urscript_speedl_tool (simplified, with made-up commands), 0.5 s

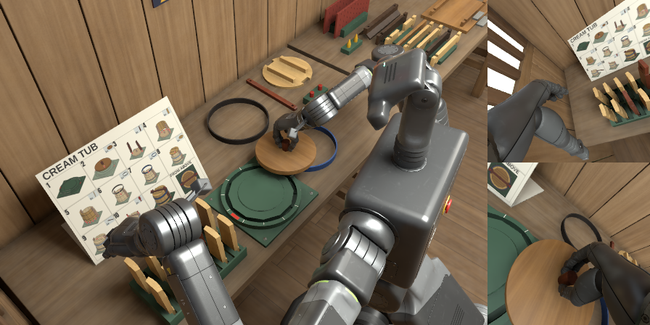R 88 1054 1012, 0 100 0, -74 0 67, 16, tips 15 29 124, 24 60 125, 6 60 125, -10 42 56, -22 42 51. L -210 762 455, 0 100 0, 85 0 -53, 96, tips 15 12 123, 21 -106 124, 4 -106 125, -13 -107 122, -28 -104 102. Base. Camera 1146, -3 74 67, 100 4 0

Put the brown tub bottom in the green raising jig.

right: speedl(in_tool([0.244, -0.049, 0.006, 0.00, 0.00, 0.00]), a=5)
right: rq_move(251)
right: set_thumb([0.000, 0.000, 0.000])
right: set_index([0.000, 0.000, 0.000])
right: set_middle([0.000, 0.000, 0.000])
right: set_ring([0.000, 0.000, 0.000])
right: set_little([0.000, 0.000, 0.000])
left: speedl(in_tool([-0.002, -0.001, 0.001, 0.00, 0.00, 0.00]), a=5)
left: rq_move(0)
left: set_thumb([0.000, 0.000, 0.000])
left: set_index([0.000, 0.000, 0.000])
left: set_middle([0.000, 0.000, 0.000])
left: set_ring([0.000, 0.000, 0.000])
left: set_little([0.000, 0.000, 0.000])
set_base([0.000, 0.000, 0.000])
